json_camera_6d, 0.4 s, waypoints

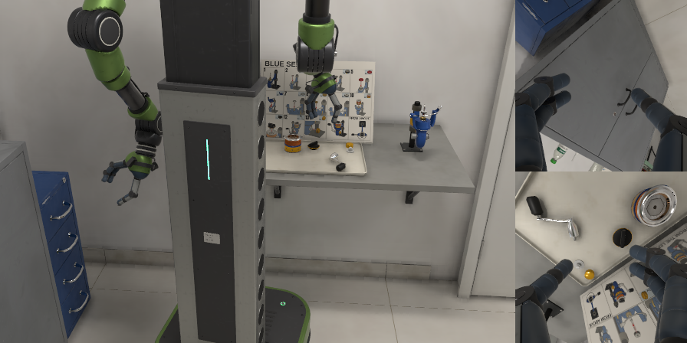R 225 -187 1854, 4 90 43, -74 -27 62, 68, tips 0 -43 146, 12 41 146, -12 42 146. L -429 54 1632, -70 66 28, 53 74 -42, 72, tips 0 45 145, 12 -44 146, -12 -44 146. Base. Camera 1567, 0 -89 -45
{"right": {"position": [0.225, -0.187, 1.854], "rotation": [-0.673, 0.341, -0.657, -0.739, -0.266, 0.619], "gripper": 0.068, "thumb": [0.000, -0.043, 0.146], "index": [0.012, 0.041, 0.146], "middle": [-0.012, 0.042, 0.146]}, "left": {"position": [-0.429, 0.054, 1.632], "rotation": [0.483, 0.139, 0.865, 0.532, 0.738, -0.416], "gripper": 0.072, "thumb": [0.000, 0.045, 0.145], "index": [0.012, -0.044, 0.146], "middle": [-0.012, -0.044, 0.146]}, "base": [0.000, 0.000, 0.000]}

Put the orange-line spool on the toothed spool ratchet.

{"right": {"position": [0.126, -0.149, 1.900], "rotation": [-0.571, 0.375, -0.730, -0.821, -0.255, 0.510], "gripper": 0.068, "thumb": [0.000, -0.043, 0.146], "index": [0.012, 0.042, 0.146], "middle": [-0.012, 0.042, 0.146]}, "left": {"position": [-0.429, 0.054, 1.632], "rotation": [0.483, 0.139, 0.865, 0.532, 0.738, -0.416], "gripper": 0.073, "thumb": [0.000, 0.046, 0.145], "index": [0.012, -0.045, 0.146], "middle": [-0.012, -0.044, 0.146]}, "base": [0.000, 0.000, 0.000]}
